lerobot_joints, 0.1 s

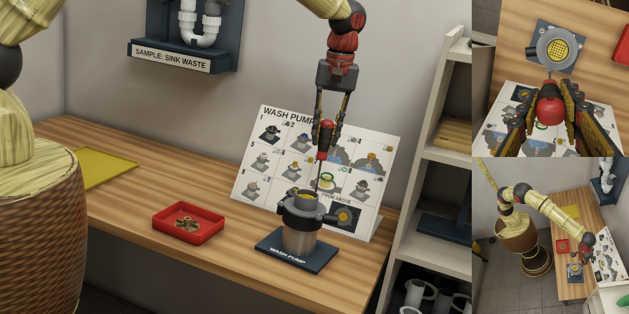R joints 46 37 19 60 0 63 -59, 546 -527 295, 0 1 -100, -22 98 1, 30. Torso joints 309. Base. Camera -635 -738 666, 88 32 -36, 38 -92 11
{"j1.pos": 45.8, "j2.pos": 37.3, "j3.pos": 19.3, "j4.pos": 60.3, "j5.pos": 0.3, "j6.pos": 63.1, "j7.pos": -58.7, "grip.pos": 23, "t1.pos": 308.8, "forward.pos": 0.0, "left.pos": 0.0, "turn_left.pos": 0.0}

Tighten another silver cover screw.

{"j1.pos": 45.6, "j2.pos": 37.5, "j3.pos": 19.4, "j4.pos": 60.2, "j5.pos": -0.2, "j6.pos": 62.9, "j7.pos": -27.6, "grip.pos": 16, "t1.pos": 308.7, "forward.pos": 0.0, "left.pos": 0.0, "turn_left.pos": 0.0}
